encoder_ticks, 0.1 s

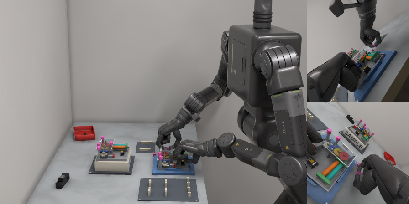R joints -12 48 -38 132 -8 -66 61, 284 -207 23, 7 0 -100, 100 0 7, 1, tips 18 35 106, 18 57 108, 7 44 64, -10 41 57, -21 40 52. L joints -9 21 -60 114 -53 -35 52, 265 -61 29, 51 -25 -82, -64 53 -56, 0, tips 21 -44 80, 18 -47 124, 6 -44 74, -10 -40 66, -22 -39 59. Torso joints 357. Base. Camera 614 1689 762, -14 -95 -27, -99 14 0
1917,2598,1620,3552,1958,1295,2742,1,18,35,106,18,57,108,7,44,64,-10,41,57,-21,40,52,1940,2285,1360,3342,1444,1649,2645,0,21,-44,80,18,-47,124,6,-44,74,-10,-40,66,-22,-39,59,357,0,0,2048

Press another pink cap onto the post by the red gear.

1981,2568,1606,3590,1995,1206,2709,0,19,47,99,21,44,100,7,45,63,-10,41,57,-21,40,52,1941,2286,1361,3342,1445,1649,2645,0,21,-44,80,17,-48,124,6,-44,74,-10,-40,66,-22,-39,59,357,0,0,2048
